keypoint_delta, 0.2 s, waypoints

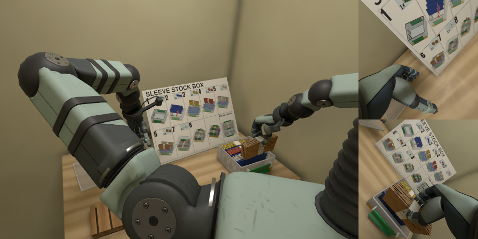R 294 423 635, 2 100 5, -46 -4 89, 23, tips 13 19 104, 18 54 105, 3 54 105, -11 53 102. L -105 448 634, 36 88 -32, 34 -44 -83, 77, tips 12 6 104, 18 -84 105, 3 -84 105, -10 -85 102. Base. Camera 584, 1 49 87, 100 -3 0

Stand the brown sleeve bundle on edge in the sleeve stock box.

R504509507488500503502503477t500511497i500494498m500497499r500499500 L447514488487526518466505529t500500500m500500500r500499500 B500500500
